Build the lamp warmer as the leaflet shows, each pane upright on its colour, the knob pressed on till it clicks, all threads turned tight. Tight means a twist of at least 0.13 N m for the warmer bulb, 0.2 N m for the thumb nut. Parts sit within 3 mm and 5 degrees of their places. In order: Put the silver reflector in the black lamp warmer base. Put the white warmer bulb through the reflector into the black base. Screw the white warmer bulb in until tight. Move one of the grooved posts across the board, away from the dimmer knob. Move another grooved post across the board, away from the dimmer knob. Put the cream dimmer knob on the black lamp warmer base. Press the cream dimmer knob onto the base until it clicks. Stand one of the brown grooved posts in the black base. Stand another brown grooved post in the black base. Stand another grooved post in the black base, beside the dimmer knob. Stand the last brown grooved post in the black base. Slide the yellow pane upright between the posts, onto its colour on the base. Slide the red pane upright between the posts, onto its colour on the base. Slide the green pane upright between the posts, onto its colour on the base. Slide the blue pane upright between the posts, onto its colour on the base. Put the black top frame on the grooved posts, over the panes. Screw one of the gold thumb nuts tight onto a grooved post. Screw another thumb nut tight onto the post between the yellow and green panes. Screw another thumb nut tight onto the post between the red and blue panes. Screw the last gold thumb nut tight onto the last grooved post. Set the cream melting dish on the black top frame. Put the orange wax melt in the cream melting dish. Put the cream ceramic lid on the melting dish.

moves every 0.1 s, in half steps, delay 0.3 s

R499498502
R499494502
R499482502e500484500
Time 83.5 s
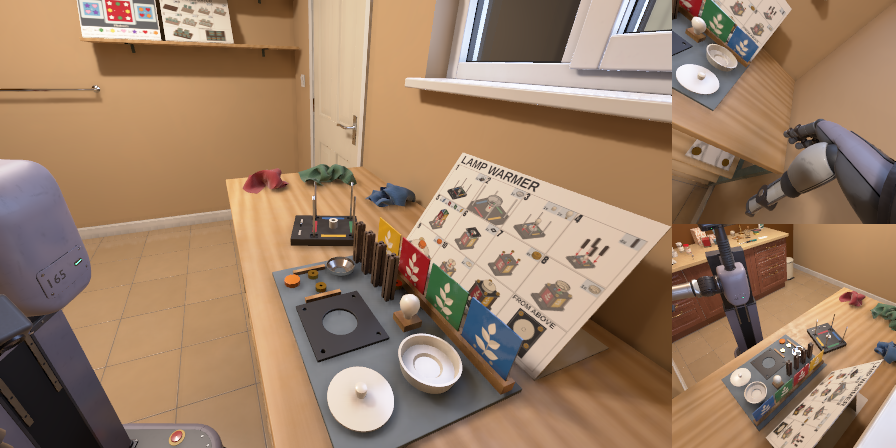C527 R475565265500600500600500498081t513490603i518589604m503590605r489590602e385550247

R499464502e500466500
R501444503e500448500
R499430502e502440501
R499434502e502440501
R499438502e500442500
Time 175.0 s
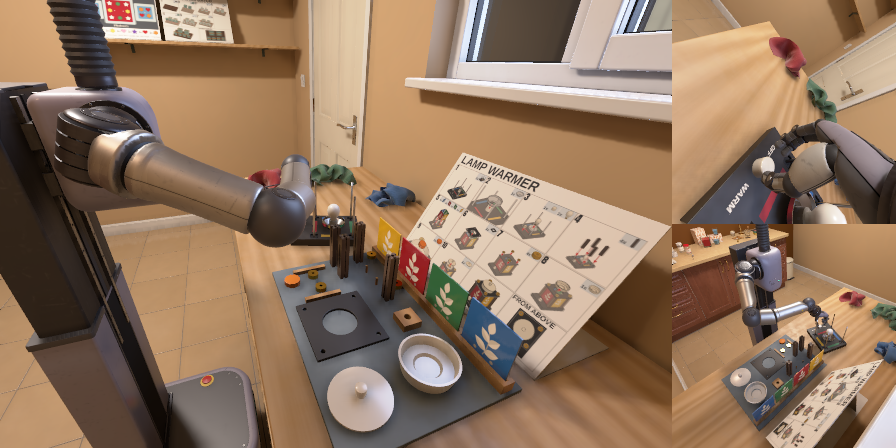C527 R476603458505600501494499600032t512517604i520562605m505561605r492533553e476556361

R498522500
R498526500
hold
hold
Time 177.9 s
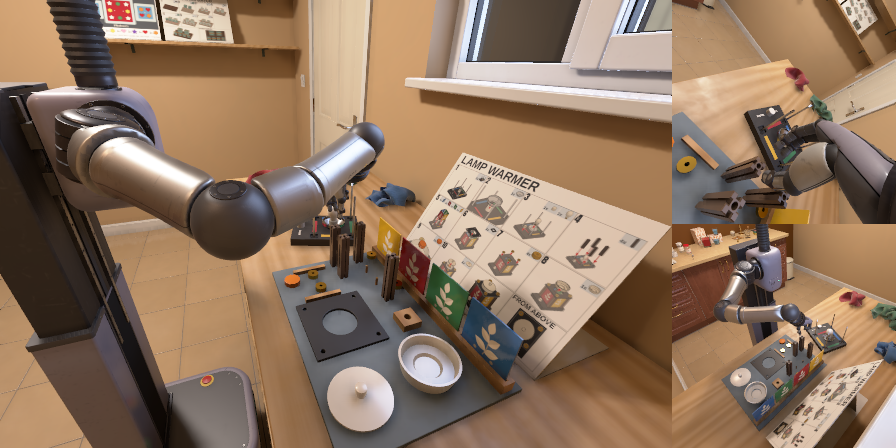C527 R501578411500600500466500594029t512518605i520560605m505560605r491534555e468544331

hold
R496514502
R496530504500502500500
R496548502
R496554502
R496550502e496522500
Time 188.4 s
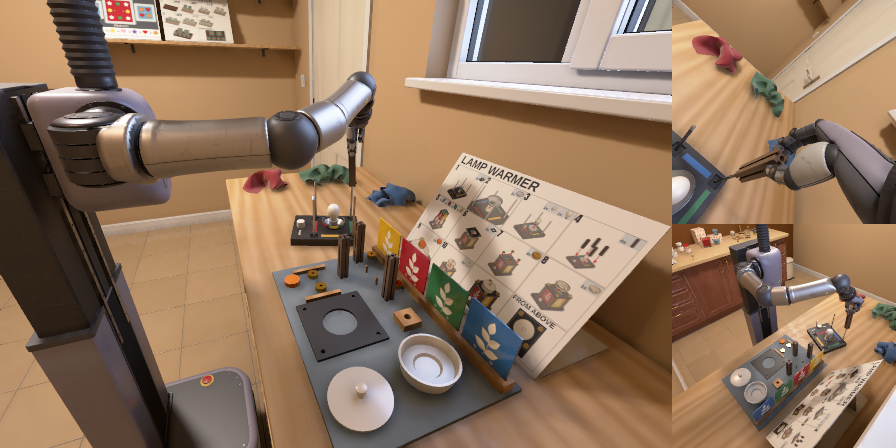C527 R513559467502600505506495600015t513526605i520553605m506553605r491536547e480531378

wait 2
R498496500
R498494500
R498492500
Rt501515495i499493497m499494497
hold
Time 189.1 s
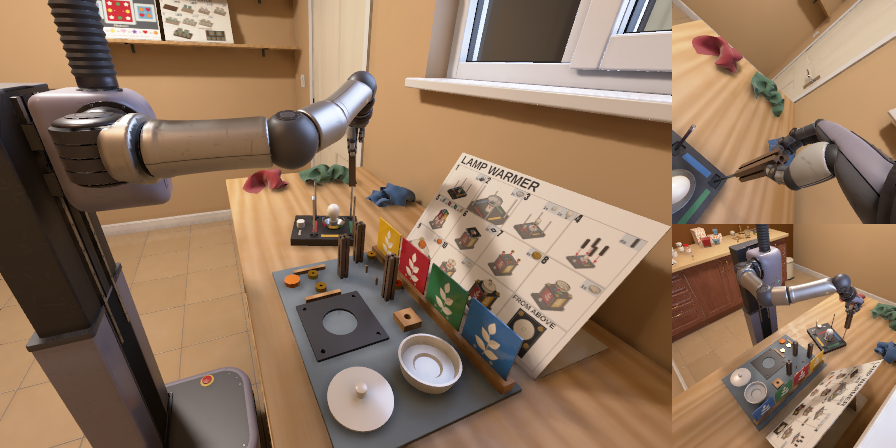C527 R514558467502600505506495600015t513526605i520553606m506553605r491536547e480531378

hold
hold
hold
hold
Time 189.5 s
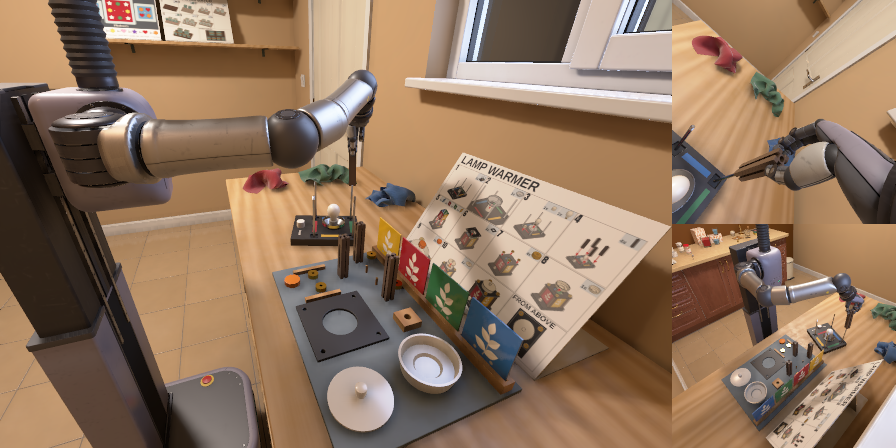C527 R514558467502600505506495600015t513526605i519554605m505554605r491536547e480531378

R498496504498498500500
R500492506496492500500
R501490508496490502500
hold
R498498502500496500500t500514495
R496504498
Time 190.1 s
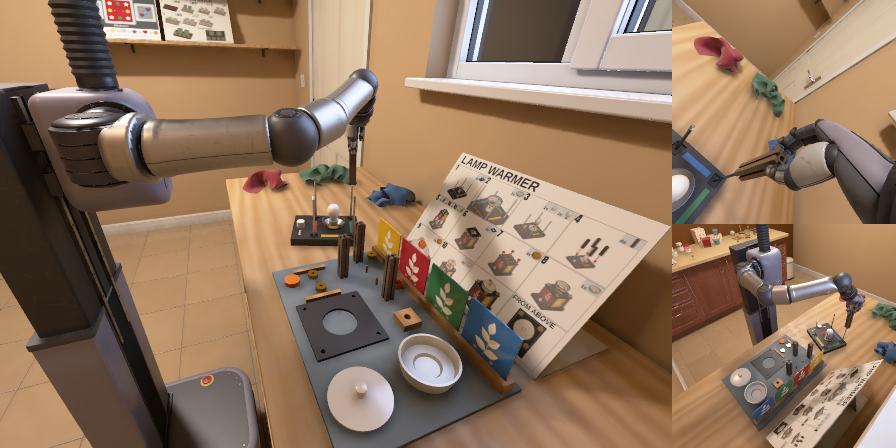C527 R514557467501600503503497600015t512526605i519554605m505554605r491536547e480530380

R494510498
R496514498
R496514500
hold
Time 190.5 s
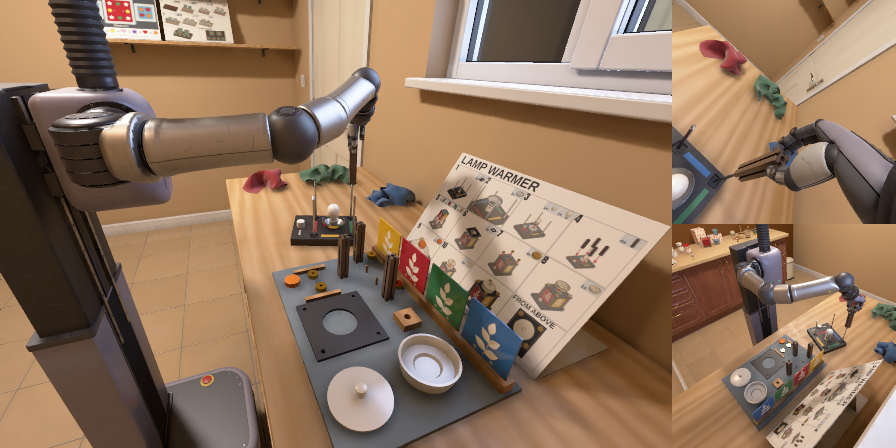C527 R514557468501600503501497600015t511526604i519553605m505554605r491536547e480530380

R498506500
R498498500
hold
hold
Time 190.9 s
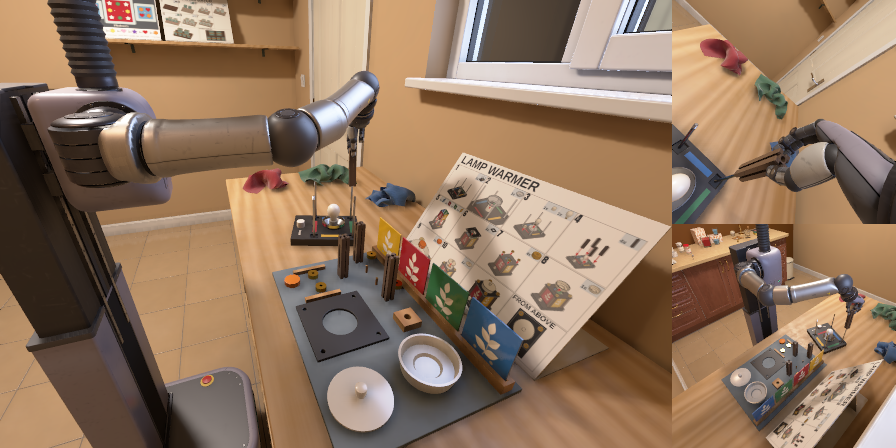C527 R514559468501600504501496600015t511526604i519553605m505554605r491536547e480531380

hold
hold
hold
R498496500
R498494500t502514496
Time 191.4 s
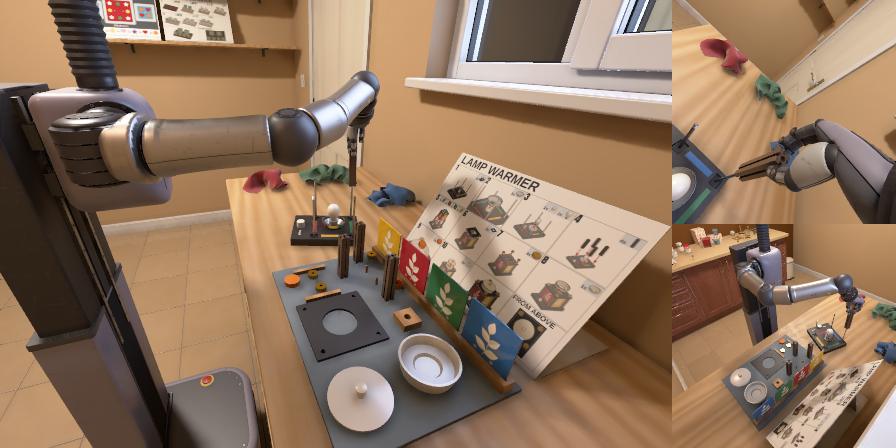C527 R514559467501600503501497600015t511526604i519553605m505554605r491536547e480531380

R498492500
hold
hold
hold
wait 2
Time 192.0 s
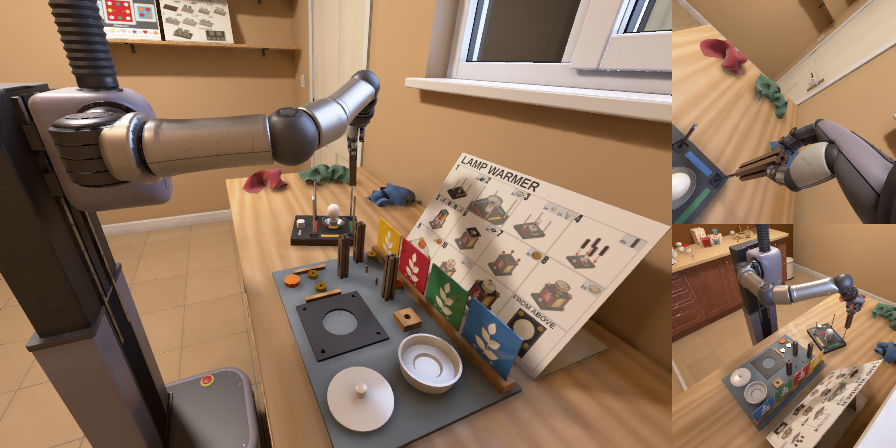C527 R514558467501600503501497600015t511526604i519553605m505554605r491536547e480530380

hold
R496496500498502500500
R494492500498506500500
R494490500498508500500
R494492500
R496498498
R496504498
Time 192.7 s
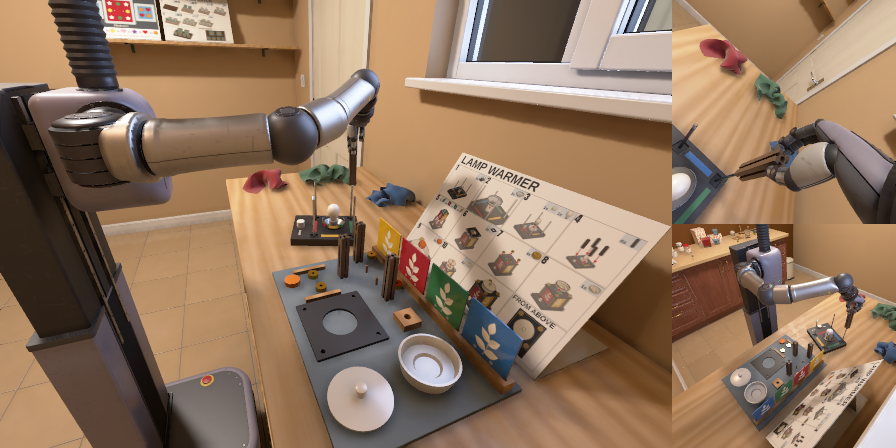C527 R514557467501600503503497600015t511526604i519553605m505554605r491536547e480530380

R496508498
R494512498
R496512500
R496510500
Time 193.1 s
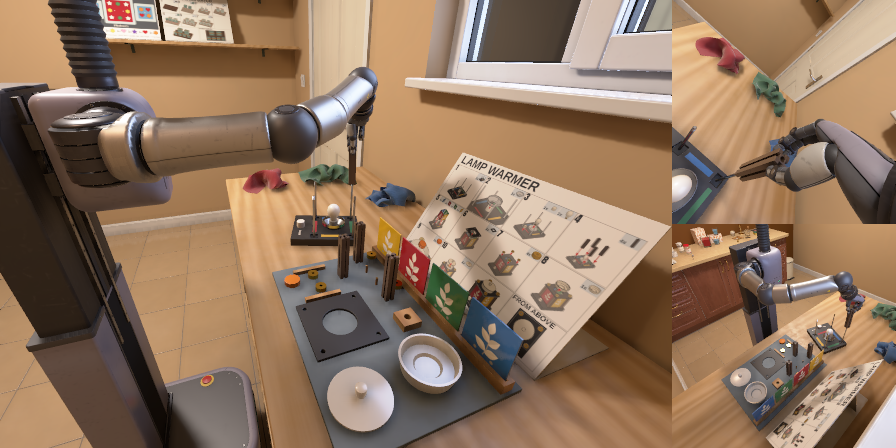C527 R513557467501600502505498600015t511526604i519553605m505554605r491536547e480530379

hold
hold
hold
hold
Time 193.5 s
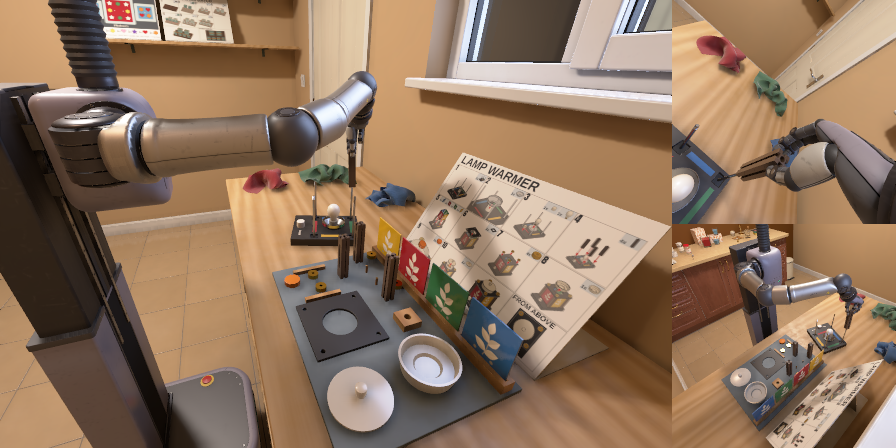C527 R513559467501600502505498600015t511526604i519553605m505554605r491536547e480531378

R500508504498500502500t503514496
R502520506496500502500
R505538510494500504500
R503554510494500504500
R502572506
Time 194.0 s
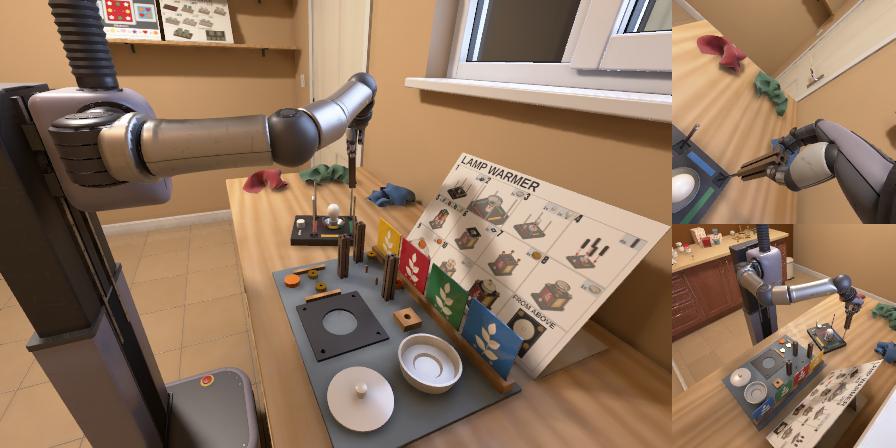C527 R513560467500600502505498600015t512526604i519553605m505554605r491536547e480531379

R498586504e498544500
R498590500e500550500
R498586500e498548498
R496572500e498536498
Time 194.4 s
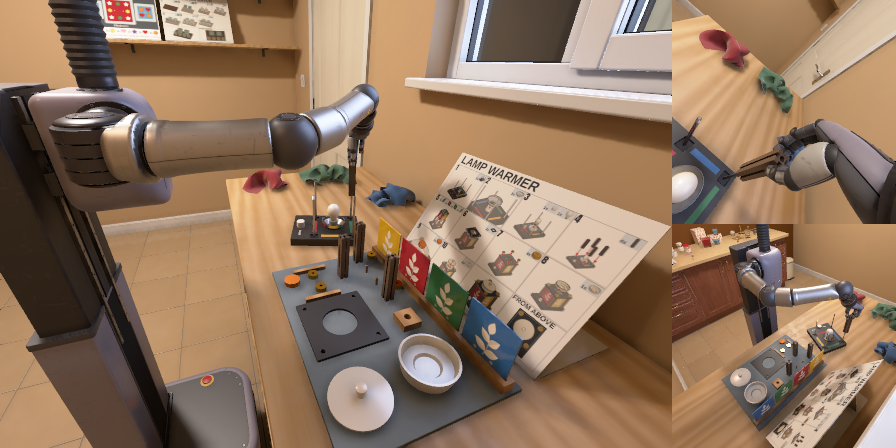C527 R514570468498600499505501600015t512526604i519553605m505554605r491536547e480535381

R496558500e498530500
R496540500
R496526500
R496512502
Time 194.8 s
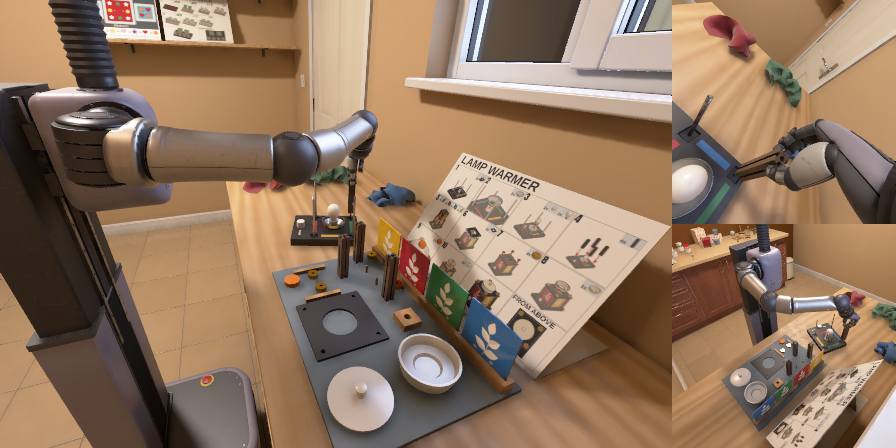C527 R514583468498600499505501600015t512526604i519553605m505554605r491536547e479542381

hold
hold
R496500500
hold
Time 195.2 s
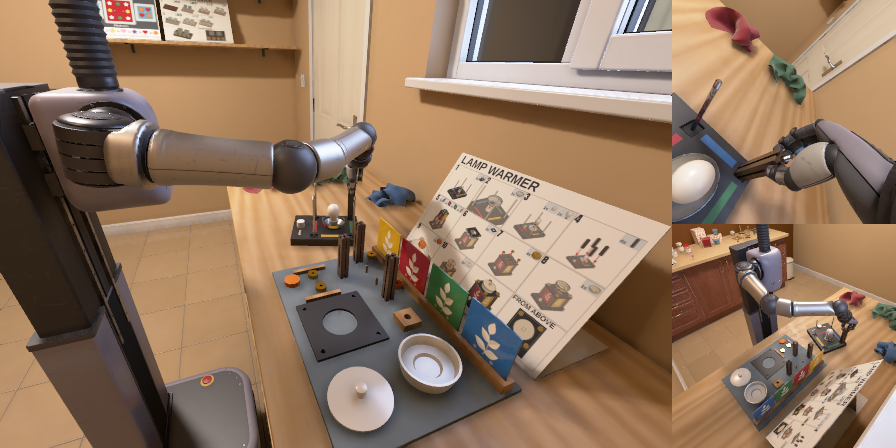C527 R514588468498600499505501600015t512526604i519553605m505554605r491536547e479543381

hold
Rt501507498i500497499m500497499
R496498500t501500500i500499500m500499500
R496496500t500498500i500501500m500501500
R496492500t500497500i500503500m500503500
R498480500t500497500i500504500m500504500
R498462500t501495500i500505500m500505500r500499502
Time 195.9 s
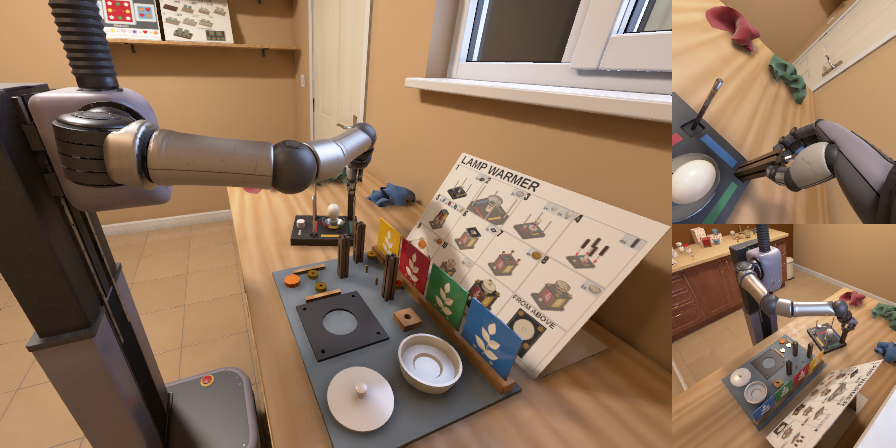C527 R514588468498600499505501600017t511525605i520554605m505554605r491536547e479543381

R497434490500498498500i500503500m500503500r500499504
R494414470500494500500r500498505
R489418429500488500500r500499505e509474433
R484438387500482500500r500499504
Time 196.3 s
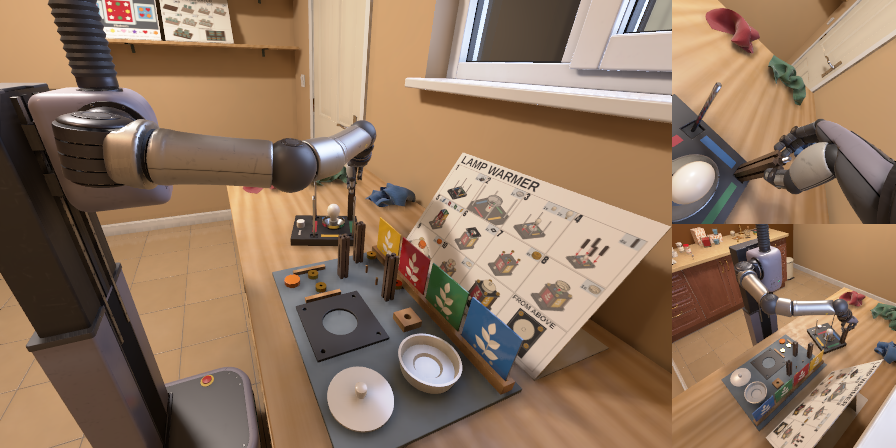C527 R514585468498600499505501600026t512520605i520559605m505559605r491535548e479541381

R481464355500476498500r500500503
R478486339500472498500i500501500
R476502337500470500500e474518362
R476512337500470500500e464520368
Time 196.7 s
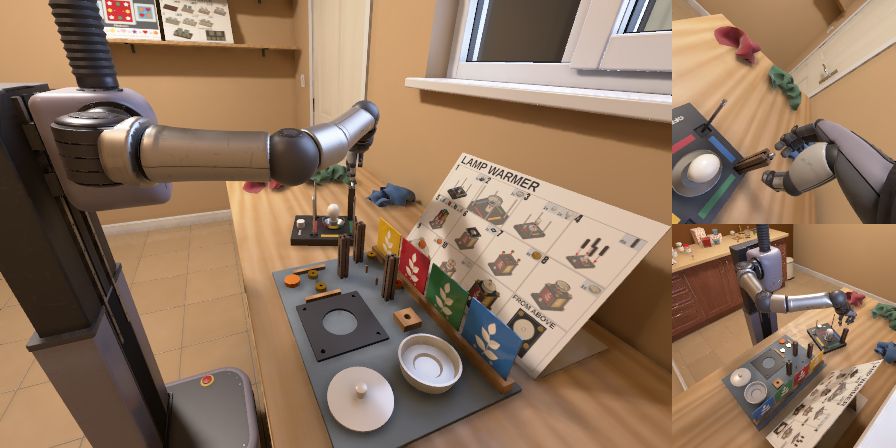C527 R513573457499600499498501600029t512519605i520559605m505560605r491533554e480537367

R476520337500472500500e455518373
R476524339500472500500e449512383
R477526351500474500500e449508399
R480526369500476502500e452508419
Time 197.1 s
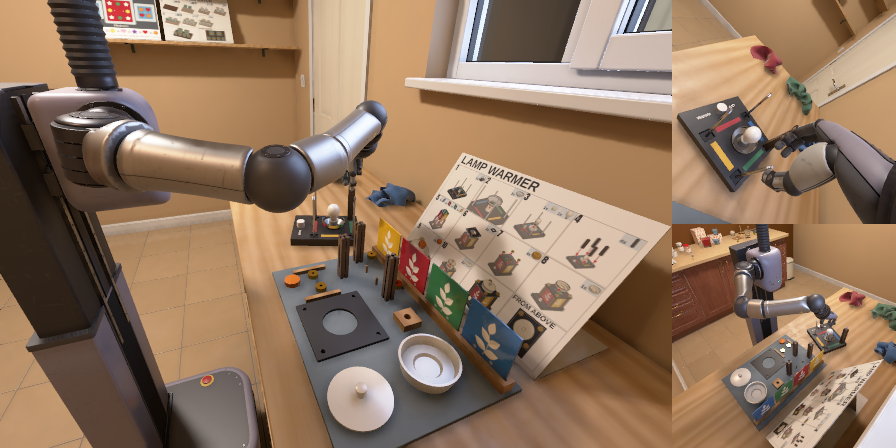C527 R510573431500600500483500598029t512518605i520560605m505560605r491534555e476540345

R485522399498482502500
R489516427498486500500
R493510456498492500500
hold
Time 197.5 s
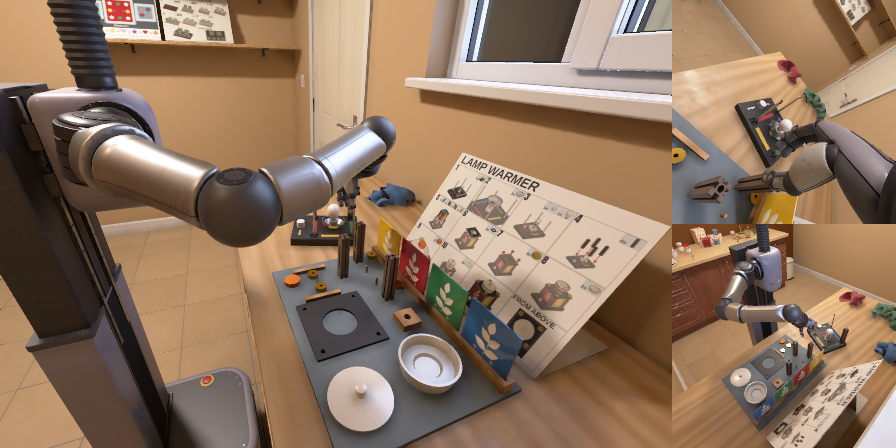C527 R507577407500600500469500595029t512518605i520560605m505560605r491534555e468541330

hold
hold
hold
hold
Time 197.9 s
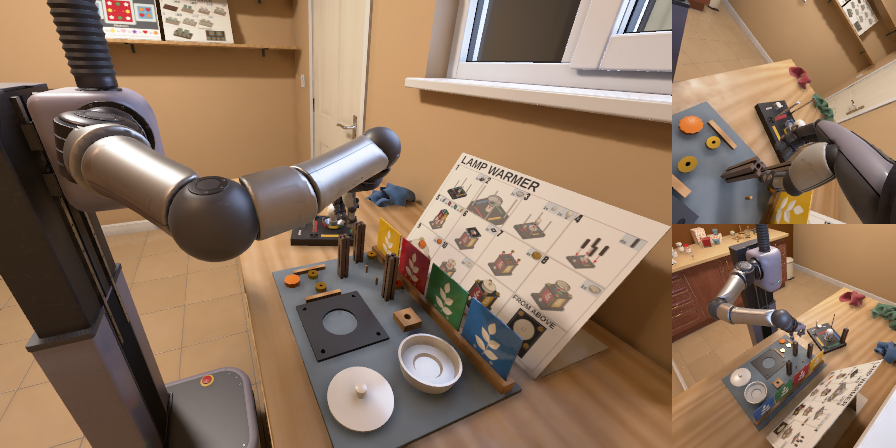C527 R506579400500600500465500594029t512518605i520560605m505560605r491534555e465541327

hold
hold
hold
hold
R500498504
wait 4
R496514500
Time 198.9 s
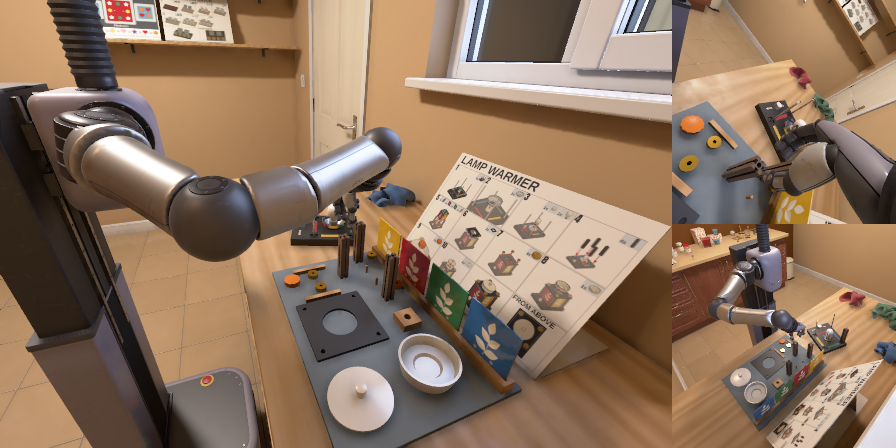C527 R506579400500600499465500594029t512518605i520560605m505560605r491534555e466541327

R496530502500498500500
R494548502
R496554502
R496550502
R498540500
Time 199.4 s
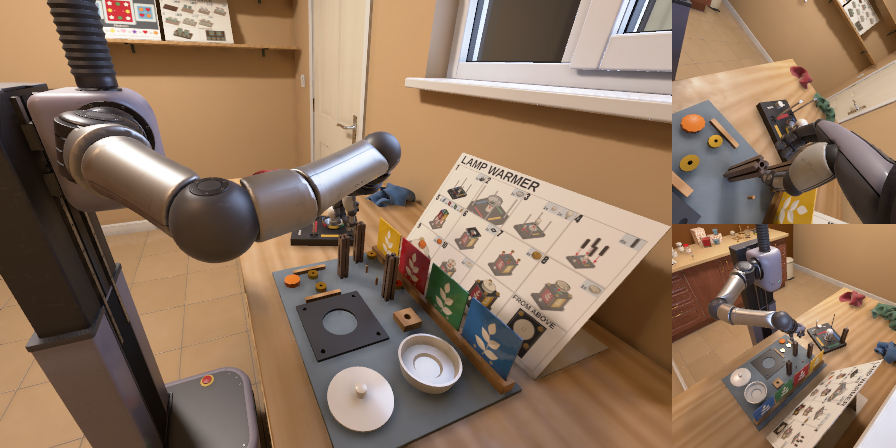C527 R506582400500600499464500593029t512518605i520560605m505560605r491534555e465542327

R498524502
hold
hold
hold
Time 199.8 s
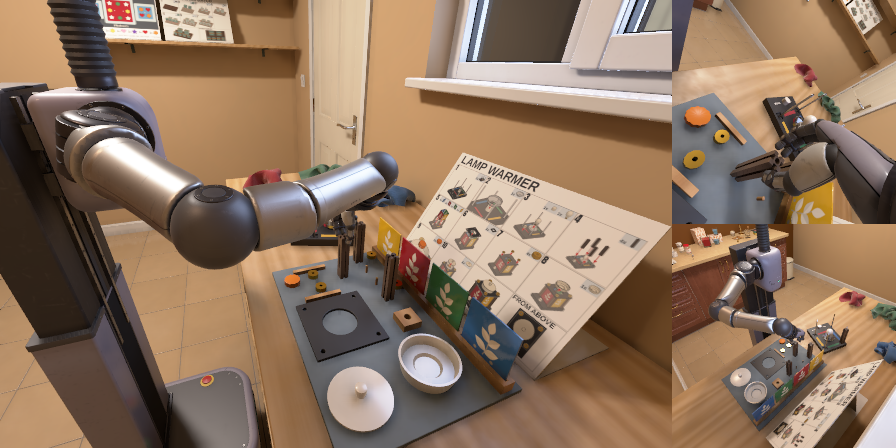C527 R505590400500600499464500593029t512518605i520560605m505560605r491534555e465544327

hold
Rt500506500i500496500m500495500
R498498500
Rm500495500
Rt500505500i500497500m500495500
Ri500497500m500495500
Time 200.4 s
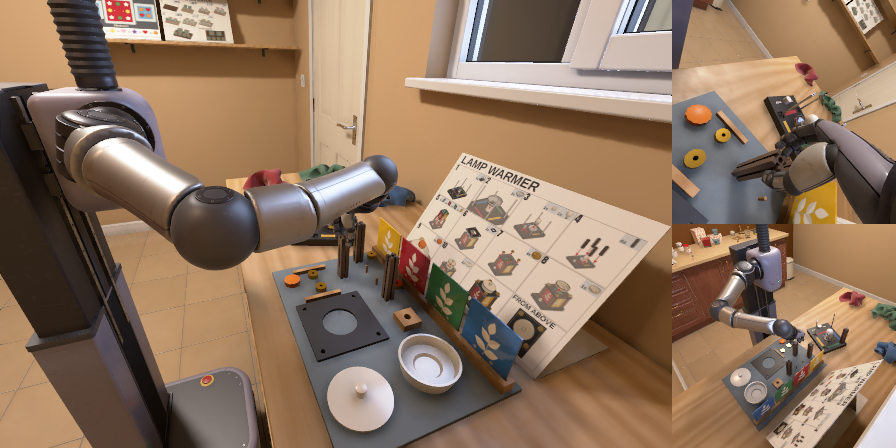C527 R505590400500600500464500593024t512521605i520558605m505557605r491534555e465544327

Rt501500500i500497501m501500500
Rt500499499i500496500
Ri500495500
Rt500507499i500499499m500497499
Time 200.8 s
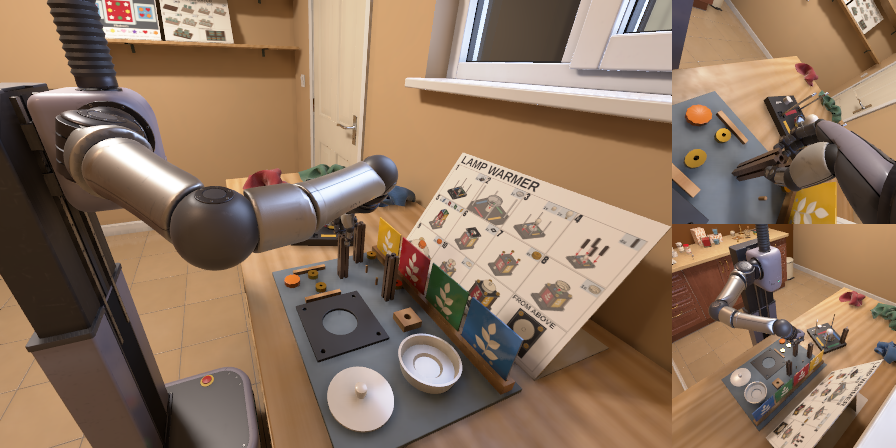C527 R505590400500600500464500593018t512524605i520555605m505553606r491534555e465544327

Rt501513497i500498499m499494498r500500498
Rt502517495i499495498m499492497
Rt502516495i499493498r500500497
R498488502
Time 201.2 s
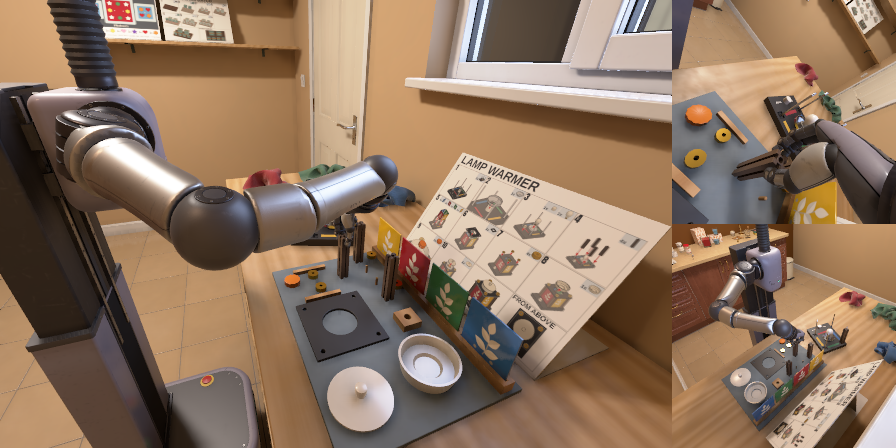C527 R505590400500600500464500593017t512524605i520553605m506554605r491534555e465544327

R498472502t501514496m500492497r500500498
R498444506r500500498e500490498
R501416512502502500500r500500498e506486506
R504392528502506500500
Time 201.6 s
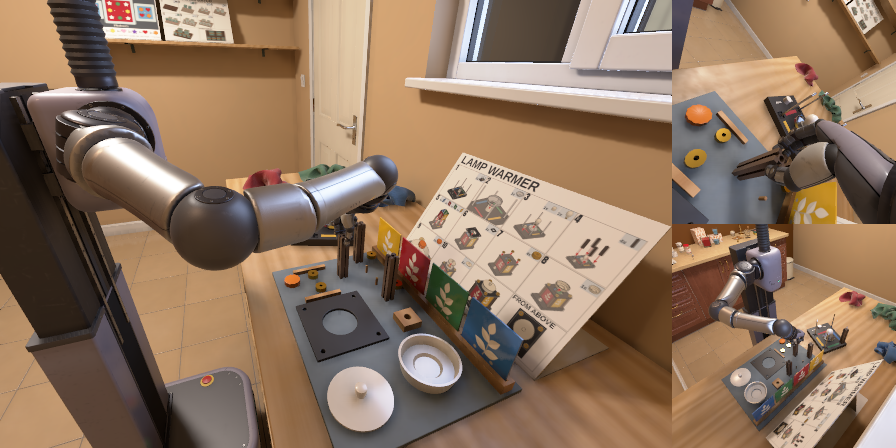C527 R505590400500600499464500593015t513526604i520553605m505554605r491534552e465543327

R508376552502514500500r500501498
R512374577502522498500
R517382601502528498500
R521398619502532498500r500501498e546464579
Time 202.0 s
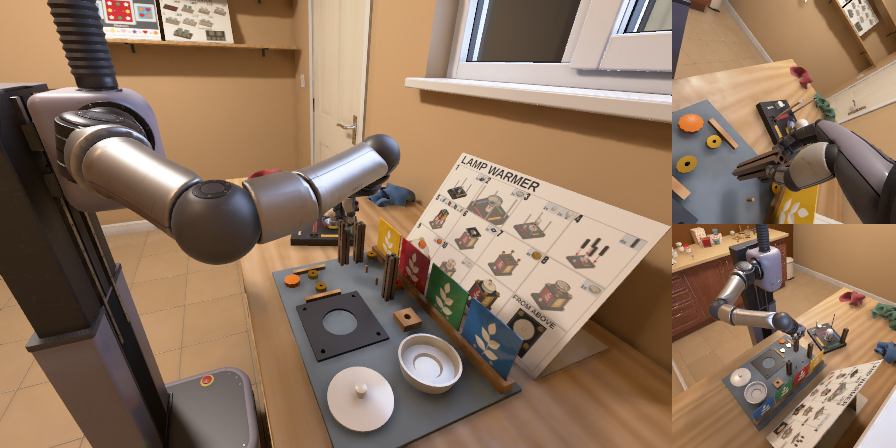C527 R506577402500600500466500594015t513526604i520553605m506553605r491534550e467540329

R522416633504536498500e545466591
R522436635504536498500e539468593
R519454625504534498500e530472586
R515474599504526498500e521480569
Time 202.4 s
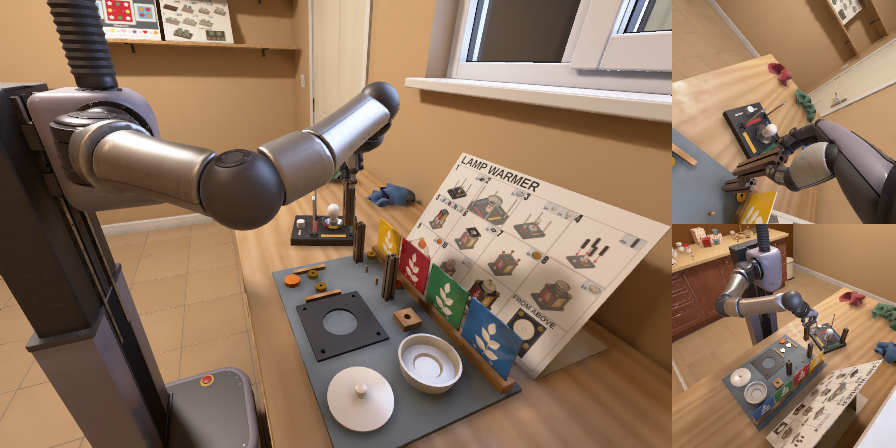C527 R509558418501600501480499598015t513526604i520553605m506553605r491535548e474534341

R511496567504518498500e513496547
R505506540502510498500e506504526
R501508518502506498500e503504510
hold
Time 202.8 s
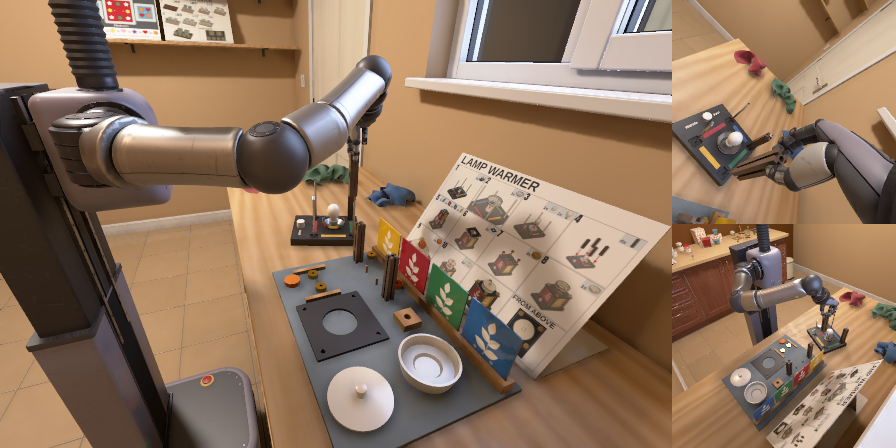C527 R513551437502600503498497600015t513526604i520553605m506553605r491536547e478530353

hold
hold
hold
R498500502500504498500
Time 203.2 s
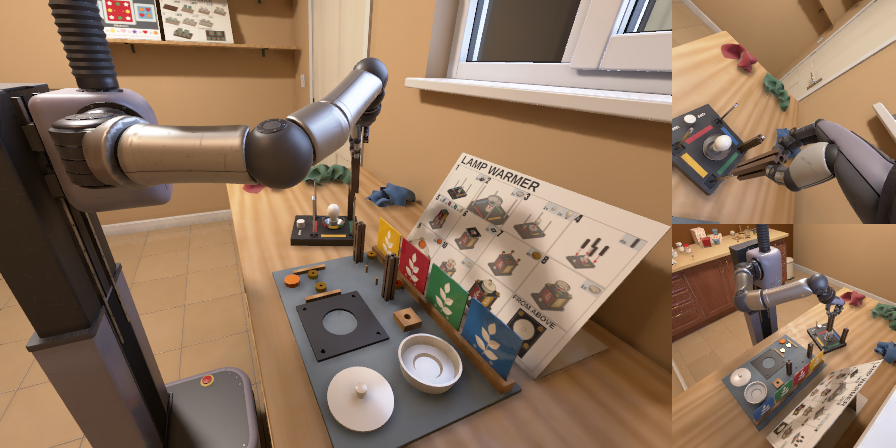C527 R514553440502600504501496600015t513526604i520553605m506553605r491536547e479531354

R498502502500506498500
R498506502500508498500
R498510502
hold
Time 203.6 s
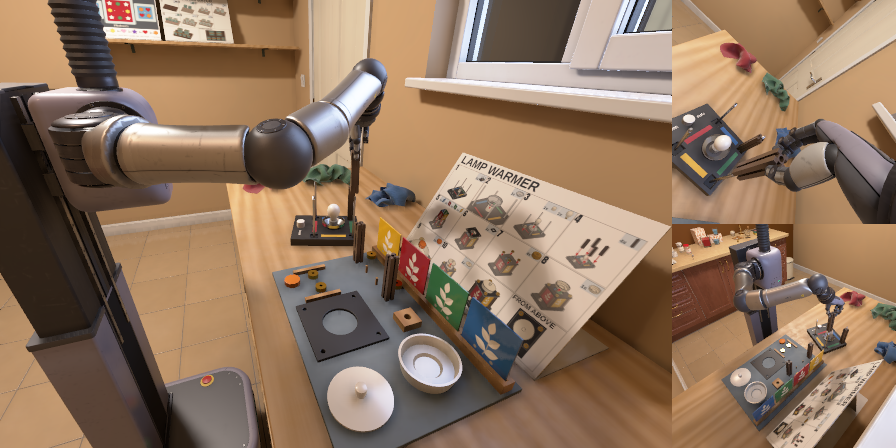C527 R514553440503600504503496600015t513526604i520553605m506553605r491536547e479531354

hold
hold
hold
hold
